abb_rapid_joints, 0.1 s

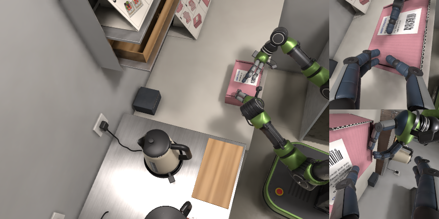R joints 15 6 111 37 -101 -94, 529 -137 149, 18 94 -28, -32 32 89, 125, tips 0 -68 148, 12 74 147, -12 74 147. L joints -23 4 111 36 -98 29, 526 -72 92, 62 -53 -58, -78 -34 -52, 13, tips 0 12 143, 12 -17 147, -12 -18 146. Torso joints 575. Base. Camera 345 642 1386, 34 -33 -88, -87 -48 -16
T_ROB_R: MoveAbsJ [15.1,6.3,111.4,36.7,-101.0,-94.1], vmax, fine, tool0;
T_ROB_R: g_MoveTo 124.9;
T_ROB_R: Set_thumb [0.0,-68.1,148.5];
T_ROB_R: Set_index [11.5,73.9,146.7];
T_ROB_R: Set_middle [-11.5,73.9,146.8];
T_ROB_L: MoveAbsJ [-22.7,4.5,111.1,36.1,-98.2,28.6], vmax, fine, tool0;
T_ROB_L: g_MoveTo 12.8;
T_ROB_L: Set_thumb [0.0,12.4,143.5];
T_ROB_L: Set_index [11.5,-17.4,146.6];
T_ROB_L: Set_middle [-11.5,-17.7,146.4];
Set_torso [574.8];
Set_base [0.0,0.0,0.0];

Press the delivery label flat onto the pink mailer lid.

T_ROB_R: MoveAbsJ [16.7,3.1,114.7,37.3,-103.3,-94.5], vmax, fine, tool0;
T_ROB_R: g_MoveTo 126.1;
T_ROB_R: Set_thumb [0.0,-87.0,139.5];
T_ROB_R: Set_index [11.5,73.8,146.8];
T_ROB_R: Set_middle [-11.5,73.8,146.9];
T_ROB_L: MoveAbsJ [-22.8,4.5,110.6,36.0,-98.3,28.7], vmax, fine, tool0;
T_ROB_L: g_MoveTo 30.0;
T_ROB_L: Set_thumb [0.0,29.9,147.9];
T_ROB_L: Set_index [11.5,-17.9,146.7];
T_ROB_L: Set_middle [-11.5,-18.2,146.5];
Set_torso [573.9];
Set_base [0.0,-0.1,0.0];
